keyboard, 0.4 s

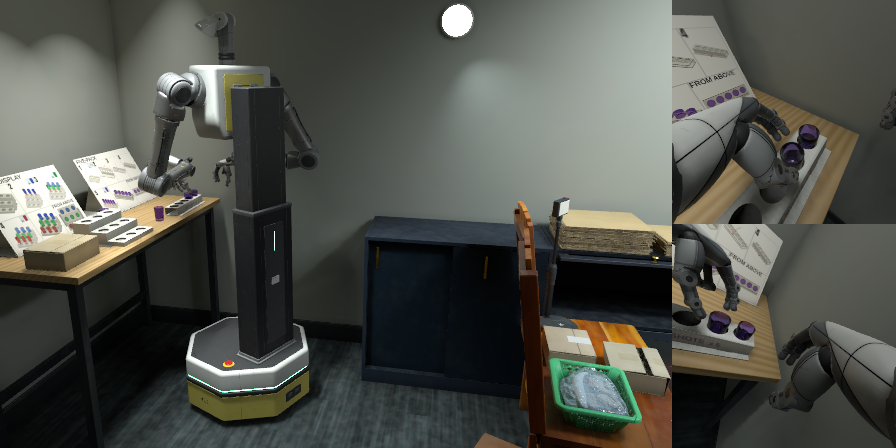R -581 555 2660, -17 98 12, -78 -21 58, 53, tips 13 16 134, 26 85 135, 7 85 135, -11 44 71. L -744 581 2574, 36 84 40, 71 3 -70, 54, tips 13 -16 134, 26 -86 136, 7 -86 135, -11 -45 65. Base. Camera 665, 0 28 96, 100 -1 0

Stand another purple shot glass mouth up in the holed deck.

L> a23 r41 s67 z26 thumb -2 10 0 index 0 -9 0 middle 0 -8 0 ring 0 0 3
